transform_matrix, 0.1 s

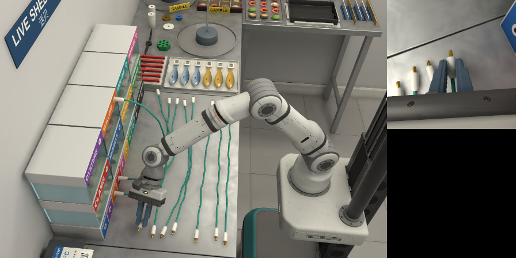R 647 316 42, 15 63 -77, 97 -26 -2, 12. Base. Camera 423 950 1181, 6 -68 -73, -99 -10 1
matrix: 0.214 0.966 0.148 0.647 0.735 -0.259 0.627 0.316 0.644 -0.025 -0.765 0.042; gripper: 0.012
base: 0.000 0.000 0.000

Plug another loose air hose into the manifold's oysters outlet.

matrix: 0.360 0.910 0.204 0.646 0.677 -0.406 0.615 0.303 0.642 -0.083 -0.762 0.067; gripper: 0.000
